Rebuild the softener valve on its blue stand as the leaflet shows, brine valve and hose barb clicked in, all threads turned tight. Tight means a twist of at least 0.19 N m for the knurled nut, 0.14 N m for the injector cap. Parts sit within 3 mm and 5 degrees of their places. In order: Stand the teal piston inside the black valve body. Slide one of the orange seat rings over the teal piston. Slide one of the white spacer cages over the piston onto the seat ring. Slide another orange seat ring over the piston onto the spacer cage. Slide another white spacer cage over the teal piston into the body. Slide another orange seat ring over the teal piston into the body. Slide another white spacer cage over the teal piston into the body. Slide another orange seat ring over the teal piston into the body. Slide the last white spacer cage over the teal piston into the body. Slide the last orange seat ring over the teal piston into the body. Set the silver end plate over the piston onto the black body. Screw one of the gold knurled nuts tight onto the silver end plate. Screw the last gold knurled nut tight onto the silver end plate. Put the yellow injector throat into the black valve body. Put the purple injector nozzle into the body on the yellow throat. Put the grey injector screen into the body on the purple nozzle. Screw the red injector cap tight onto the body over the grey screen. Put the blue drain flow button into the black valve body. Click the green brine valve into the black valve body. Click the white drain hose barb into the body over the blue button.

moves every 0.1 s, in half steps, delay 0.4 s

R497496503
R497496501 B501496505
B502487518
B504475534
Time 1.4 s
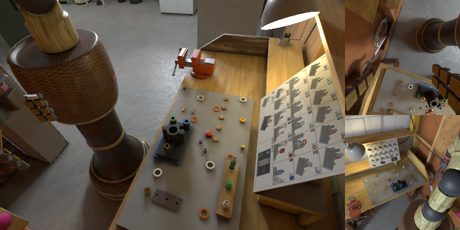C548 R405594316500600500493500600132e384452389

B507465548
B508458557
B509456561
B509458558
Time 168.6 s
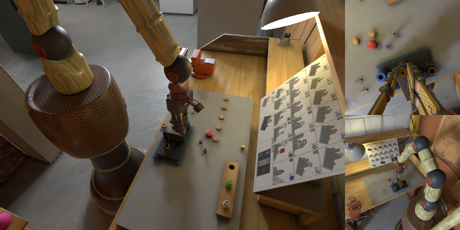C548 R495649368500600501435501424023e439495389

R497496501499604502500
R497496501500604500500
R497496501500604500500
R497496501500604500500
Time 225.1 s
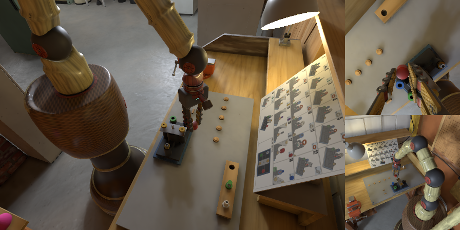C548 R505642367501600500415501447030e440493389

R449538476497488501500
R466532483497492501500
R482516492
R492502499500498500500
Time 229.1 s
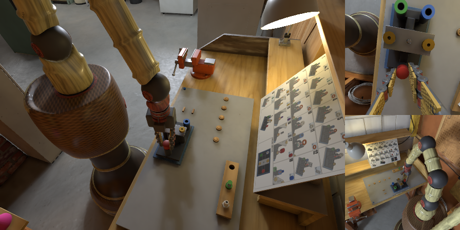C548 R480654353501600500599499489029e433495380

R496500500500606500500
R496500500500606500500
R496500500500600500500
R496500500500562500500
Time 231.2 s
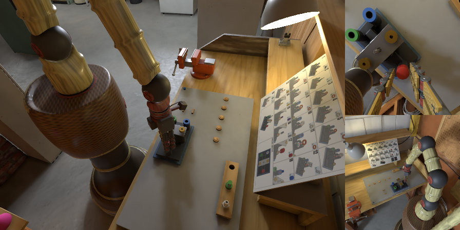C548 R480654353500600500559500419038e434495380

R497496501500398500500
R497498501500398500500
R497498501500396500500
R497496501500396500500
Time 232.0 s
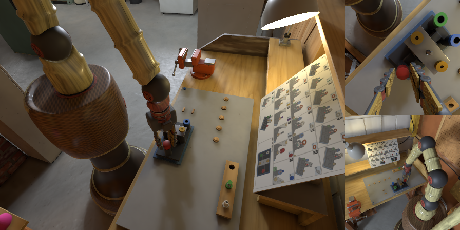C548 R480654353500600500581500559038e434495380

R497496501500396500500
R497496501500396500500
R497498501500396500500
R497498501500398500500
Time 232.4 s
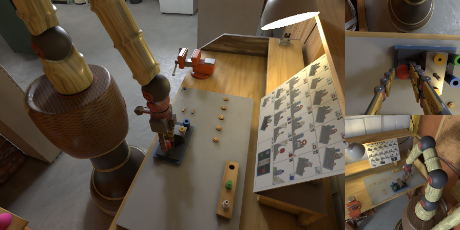C548 R480654353500600500515500599038e434495379

R499496502500398500500
R499496502500396500500
R497496501500396500500
R497498503501396498500
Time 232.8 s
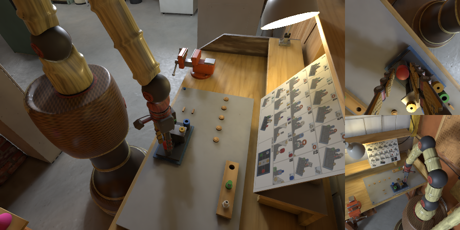C548 R480654353500600500441500581038e434495379

R497498501501396498500
R497496501498396499500
R497496501498396499500
R497496503500404500500
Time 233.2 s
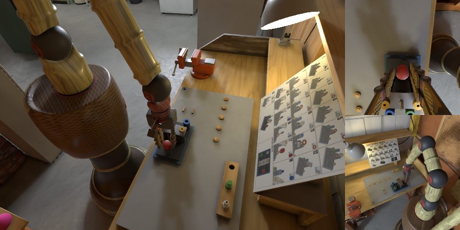C548 R480654353500600500401500515038e434495379

R497496501500440500500
hold
hold
hold
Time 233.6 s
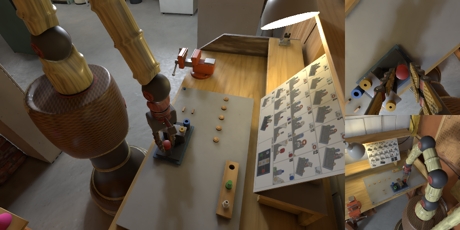C548 R480654353500600500414500449038e434495380

R497498501500502500483
hold
R497496501500508500500
R497496501500520500500
R497496501500538500500
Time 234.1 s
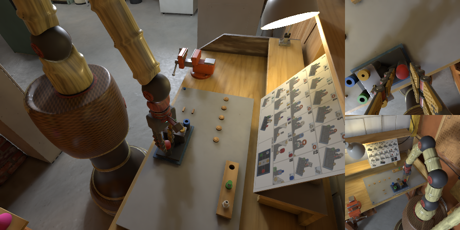C548 R480654353500600500430500428038e434495380

R497496501500558500500
R497496501500580500500
R497498501500596500500
R497498501500602500500
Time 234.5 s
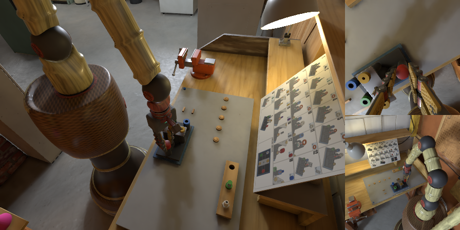C548 R480654353500600500423500436030e434495380

R496498498500602500500
R496498498500604500500
R496498500500604500500
R496498500500604500500
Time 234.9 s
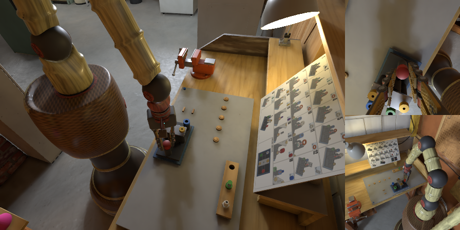C548 R480654353500600500400500494030e434495380

R496498500500604500500
R496498500500604500500
R496498500500602500500
R496498500500602500500
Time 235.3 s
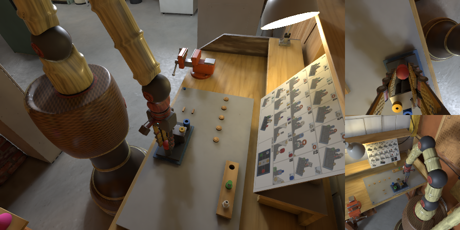C548 R480654353500600500425500566029e434495379

R496498500499604502500
R496498500499604502500
R496498500500604500500
R496498500500604500500
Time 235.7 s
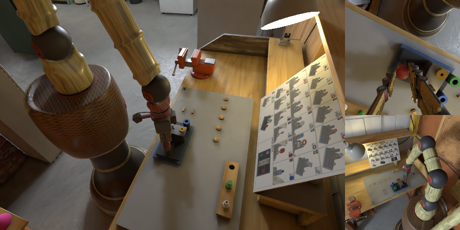C548 R480655353500600500493500600029e434495379

R495498502500604500500
R495498502500604500500
R495498502499604502500
R495498502499602502500
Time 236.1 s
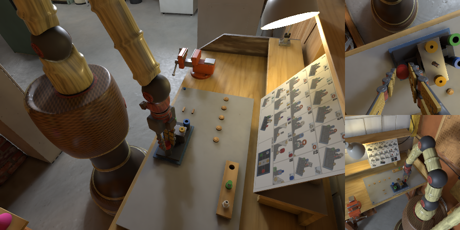C548 R480655353500600500566499575029e434495379

R495498502500602500500
R495498502500604500500
R497498503500604500500
R497498503500604500500
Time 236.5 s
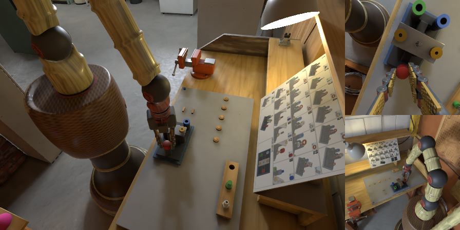C548 R480655353500600500599500516029e434495379

R497498501500604500500
R497498501500604500500
R497498501500604500500
R497498501500604500500
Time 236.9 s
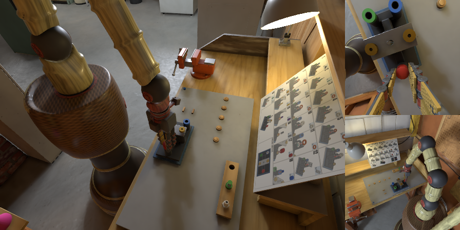C548 R480655353501600500575499434029e434495379

R497498501500596500500
R497498501500560500500
hold
hold
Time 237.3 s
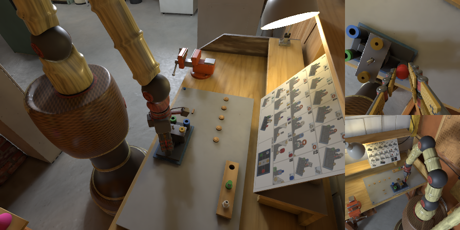C548 R480655353500600500506500400029e434495379

hold
R497496501500500500510
R497496501500498500508
R497496501500490500500
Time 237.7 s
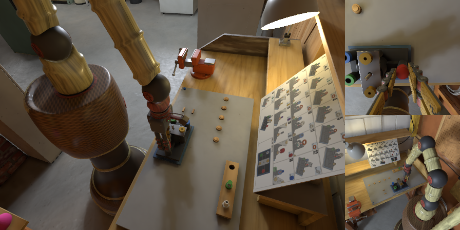C548 R480655353500600500470500405029e434495380

R497496501500480500500
R497496501500462500500
R497498501500442500500
R497498501500420500500
R497496501500406500500
R497496501500398500500
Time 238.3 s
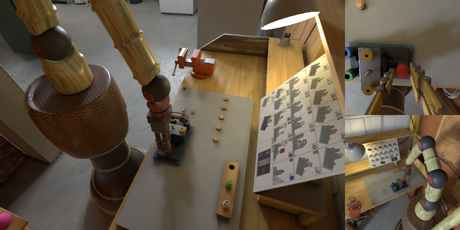C548 R480655353500600500481500402038e434495380

R497496501500396500500
R497496501500396500500
R498496499500396500500
R498498499502396501500
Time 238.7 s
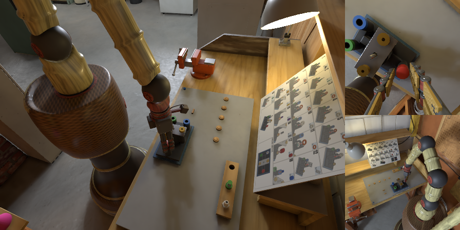C548 R479655353500600500542500409038e434495380

R497498501502396501500
R497496501500396500500
R497496501500398500500
R497496501500398500500
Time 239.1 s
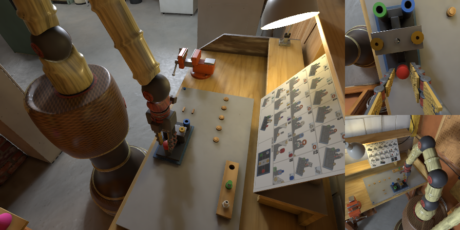C548 R480655353500600500594500466038e434495380

R497498501501396498500
R497498501501396498500
R497496501500396500500
R498496499498396499500
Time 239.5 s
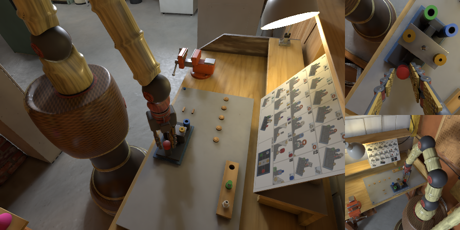C548 R480655353500600500591500542038e434495379

R500496500498396499500
R497498501500396500500
R497496501500396500500
R497496501500396500500
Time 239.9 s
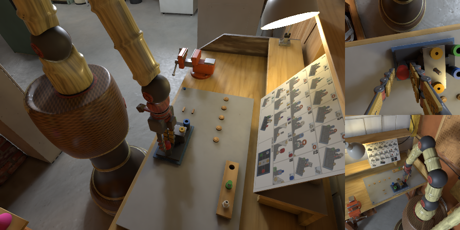C548 R480655353500600500534500594038e434495379

R497496501500396500500
R497498501500398500500
R499498502500398500500
R499496502500396500500
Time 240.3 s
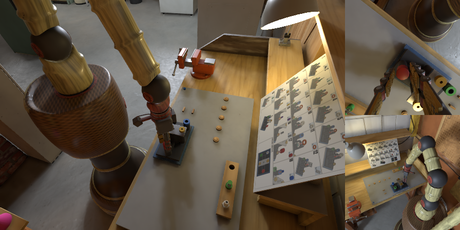C548 R480655353500600500457500590038e434495379

R497496501500396500500
R497496501501396498500
R497498503501396498500
R497496501500396500500
